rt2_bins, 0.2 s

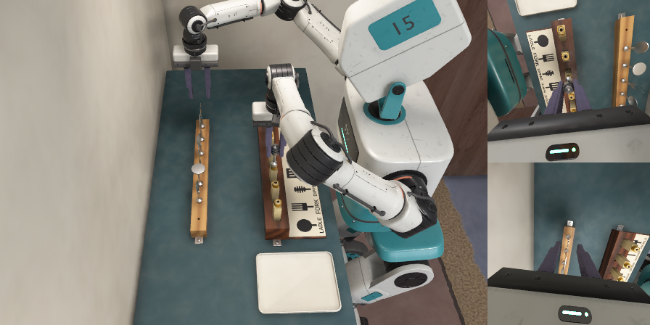R 541 -301 179, 0 0 -100, -100 0 0, 42. L 322 -46 179, 0 1 -100, 100 1 0, 24. Base. Camera 438 804 1106, -2 -66 -75, -100 3 0

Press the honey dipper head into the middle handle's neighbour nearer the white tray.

0 128 128 128 128 128 128 171 128 128 124 128 129 128 254 128 128 128
